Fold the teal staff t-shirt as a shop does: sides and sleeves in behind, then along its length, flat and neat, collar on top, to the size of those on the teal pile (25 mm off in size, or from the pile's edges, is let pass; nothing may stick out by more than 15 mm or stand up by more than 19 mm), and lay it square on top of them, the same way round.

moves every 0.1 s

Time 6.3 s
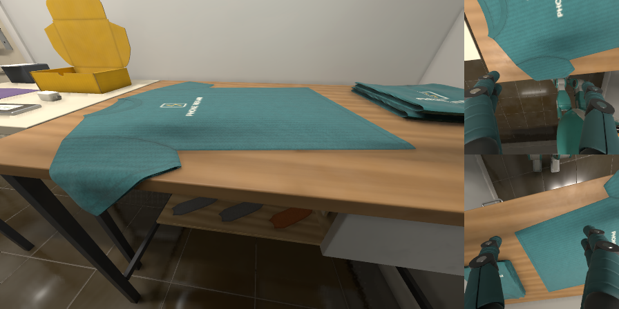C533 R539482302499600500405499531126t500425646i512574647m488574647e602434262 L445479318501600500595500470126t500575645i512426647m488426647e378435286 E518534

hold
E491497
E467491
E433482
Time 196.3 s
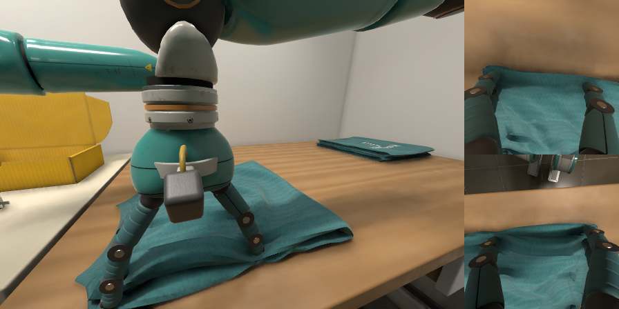C515 R485540285499600499405499470126t500424645i512574647m488574646e557463302 L468539342500600500592500538126t500576645i512426647m488426647e410485295 E500515

R501495500 L500497500t500498500
R500489500 L500492500
R500483500 L499488500t500498501
R500479500e501484498 L500485500
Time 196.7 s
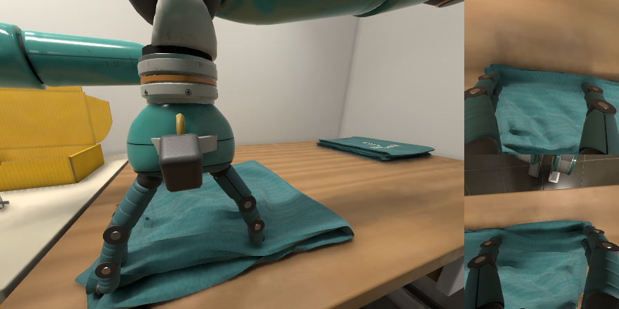C515 R486535285499600499405499470126t500425645i512574647m488574646e557460302 L467535342500600499592501538126t500574645i512426647m488426647e410483295 E500515

R500479500 L500485500t500501500
R500485500t500499500 L500489500t500501500
hold
hold
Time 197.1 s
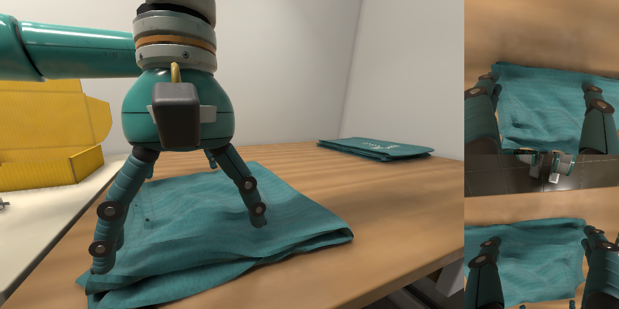C515 R486530285499600499405499470126t500424645i512574647m488574646e558456301 L467532342500600499592500538126t500575646i512426647m488426647e410481295 E500515

hold
hold
R509500502 L510500503
R519501504 L519500507
R525502505 L524500508
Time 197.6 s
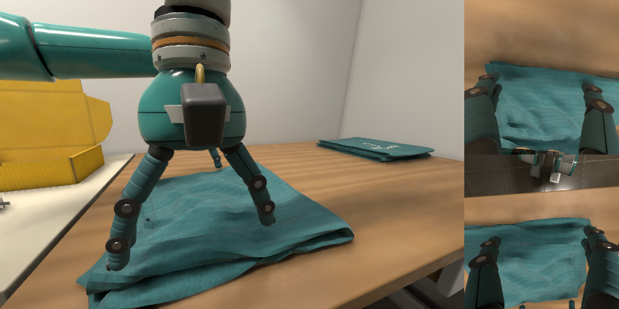C515 R490530286499600500405499470126t500424645i512574647m488574646e562456301 L472532344500600499592500538126t500575646i512426647m488426647e414481297 E500515

R524502505 L523500507
R518503504500501500500 L517500506
R511504503 L511501504
R505505501 L505503502
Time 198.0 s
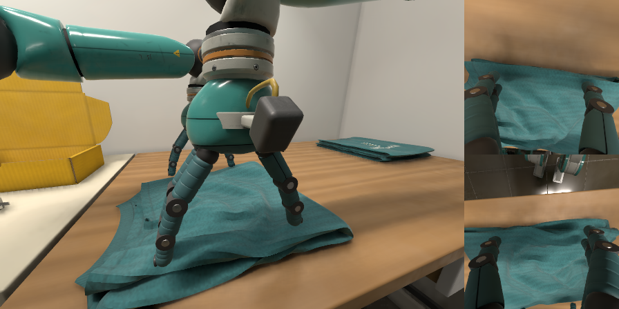C515 R498532288499600500404499471126t500424645i512574647m488574646e570457300 L479532346500600499592501538126t500575646i512426647m488426647e422481299 E500515

R501507500 L501504501
R500511500 L500508500
R500514500 L500511500
R500516500e496506501 L500513500
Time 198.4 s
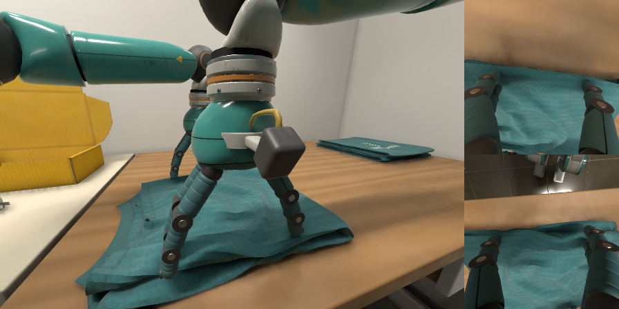C515 R498536288499600500404499471126t500424645i512574647m488574646e570460300 L480535346500600499592501538126t500575646i512426647m488426647e423482298 E500515

R500515500 L500513500
R500511501 L500511499
R500508500t500501500 L500508500
R500505500m500500501 L500504500
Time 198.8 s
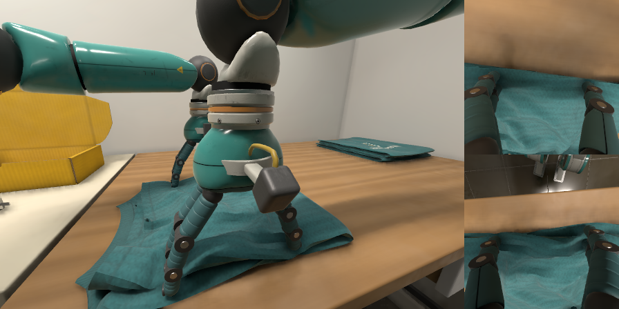C515 R498541288499600500404499471126t500424645i512574647m488574646e570462300 L480539346500600500592500538126t500575645i512426647m488426647e423484298 E500515

hold
hold
Rt500501501
hold
R500502500m500498500 Lt500499500
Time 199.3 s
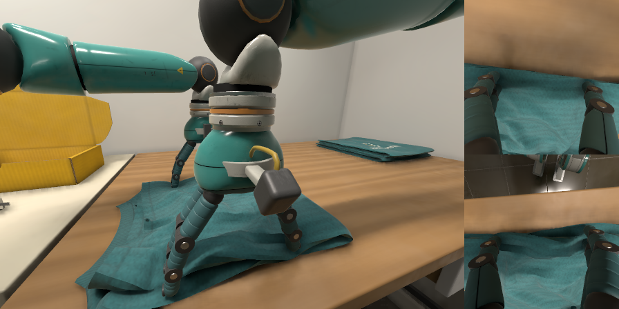C515 R498541288498600500404498471126t500425645i512574647m488575647e570462300 L480540346500600500592500538126t500576645i512426646m488426647e423484298 E500515

R500499500 L499499500
R500494500 L499496500
R500488500 L500491500
R500484500 L500487500
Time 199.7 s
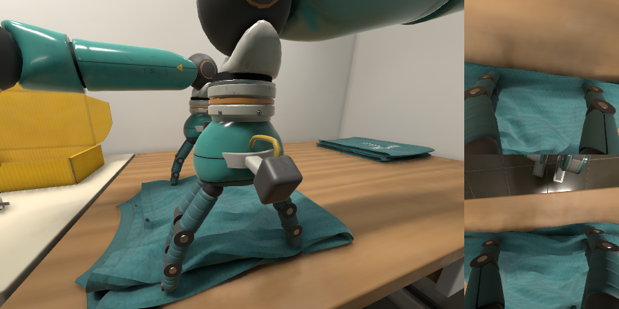C515 R498538288499600499404499471126t500425646i512574647m488574646e570460300 L480538346500600499592501538126t500575645i512426647m488426647e423483298 E500515

R500482500 L500485500
R501483500m500501500 L501486500
R509489502t500499500 L509490503
R518496505 L517495506
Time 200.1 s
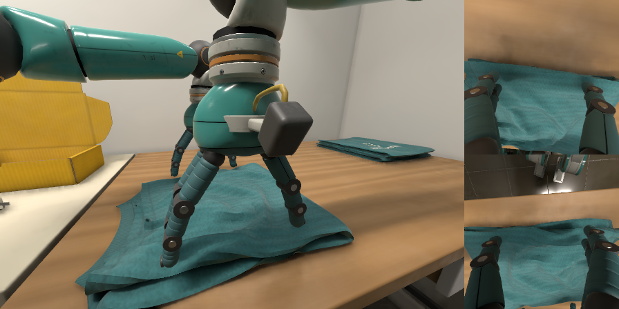C515 R499532288499600500404499471126t500425646i512574647m488574646e572456299 L481532347500600499592500538126t500575645i512426647m488426647e424480299 E500515

R523500507 L522498507
R522501507 L521499507
R517501505500501500500m500499500 L516499505
R511501503 L510501503
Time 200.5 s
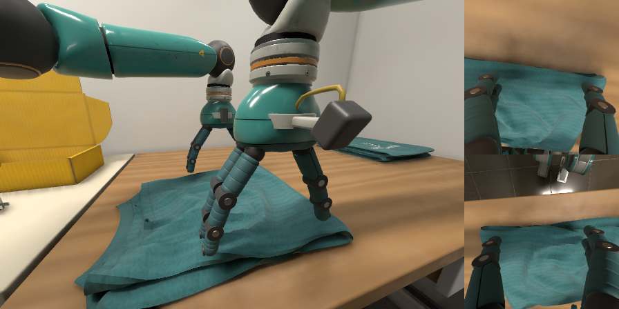C515 R508532291499600500404499471126t500424646i512574647m488574646e582456297 L489531349500600499592501538126t500575645i512426647m488426647e434479300 E500515

R505502502 L505502502
R501505501 L502505501
R500510500 L500509500
R500514500e497505502 L500513499
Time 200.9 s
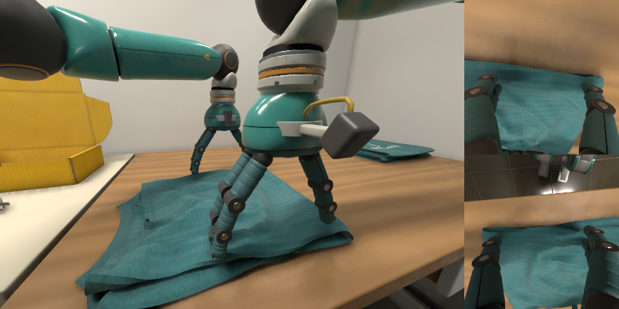C515 R510534291499600500404499472126t500424646i512574647m488574646e583458296 L491533350500600499592501538126t500575645i512426647m488426647e435480300 E500515

R500516500 L500514500
R499516500 L500514500
R500513500 L500510500
R500509500 L500508500
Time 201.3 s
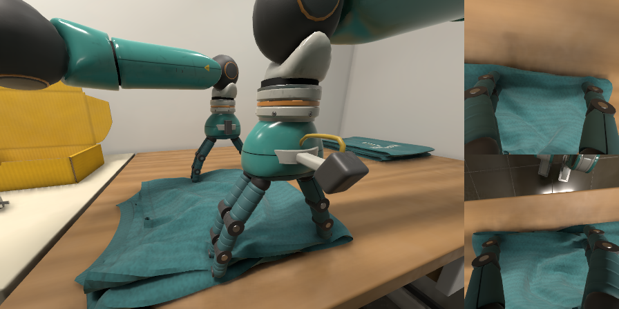C515 R510540291499600500404499472126t500424646i512574647m488574646e582460297 L491538350500600499592500538126t500575645i512426647m488426647e435482300 E500515

L500505500
R500503500m500499501
Rt500501499
Lt500500501
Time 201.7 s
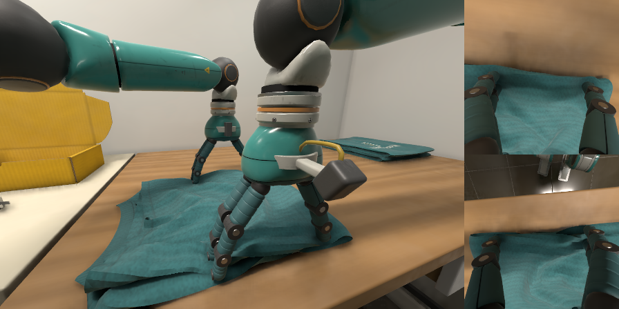C515 R509541292499600500404499472126t500424646i512574647m488575646e582461297 L491539350500600500592500538126t500575645i512426646m488426647e436483300 E500515

hold
R500501500t500501500m500498501 L499502500
R500498500 L499499500
R500494500 L500496500t500499500
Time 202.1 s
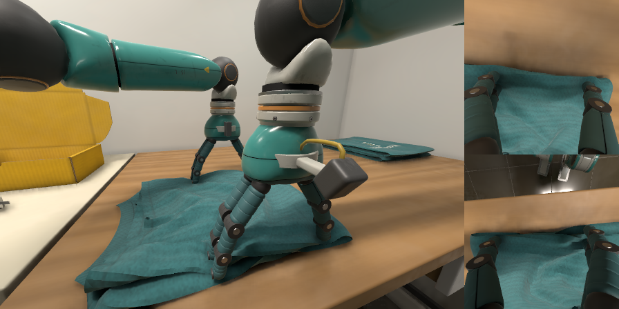C515 R510540292499600500404499472126t500425645i512574647m488574647e582461297 L491538350500600499592500538126t500576646i512426646m488426647e435482300 E500515

R500488500t500501501m500498501 L500490500
R500483500 L500486500t500499500
R500481500t500500501m500499500 L500484500
R500483500m500501500 L500485500
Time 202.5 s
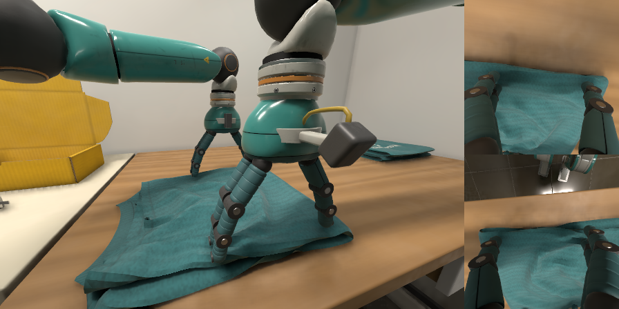C515 R510534292499600500404499472126t500425646i512574647m488573647e583457297 L491533350500600499592501538126t500575646i512426647m488426647e435480301 E500515

R500490500m500501499 L500490500
hold
hold
R500500500
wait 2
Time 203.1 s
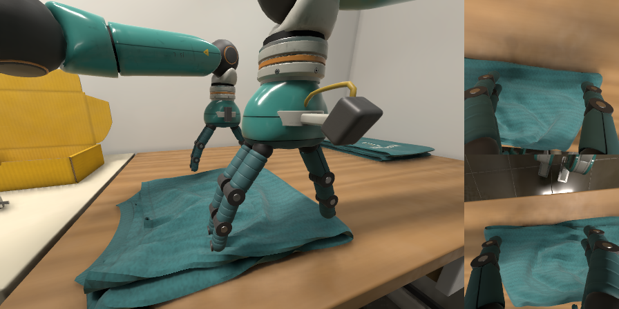C515 R510531292499600500404499472126t500425646i512574647m488574646e583455296 L491531350500600499592501538126t500574646i512426647m488426647e435478301 E500515

R492500498
R483500495500501500500
R473500493500503500500e471499508
R466500491500503500500e464499509
